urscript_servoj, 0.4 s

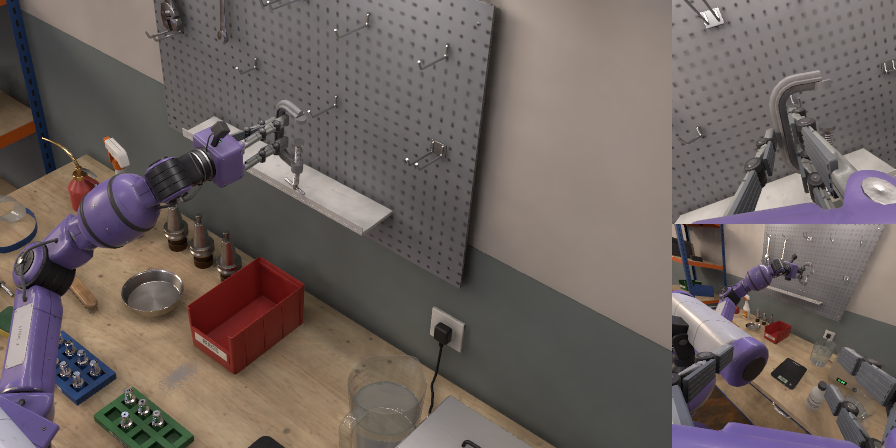R joints 68 87 43 127 -40 69 11, 308 -122 471, 24 94 -25, 97 -25 -2, 128. L joints 110 120 -42 88 -130 55 38, 573 686 584, 79 62 2, 62 -78 -10, 22. Torso joints 353. Camera 597 -859 1585, 5 78 -63, 100 -6 1
servoj([1.1795, 1.5222, 0.7436, 2.2123, -0.7007, 1.2042, 0.1877]) # right
rq_move(0) # right
servoj([1.9235, 2.0972, -0.7377, 1.5331, -2.2654, 0.9564, 0.6593]) # left
rq_move(212) # left
set_torso([0.353])

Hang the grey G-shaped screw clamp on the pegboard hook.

servoj([1.9145, 2.0721, -0.7393, 1.4850, -2.2772, 0.9226, 0.6439]) # left
rq_move(254) # left
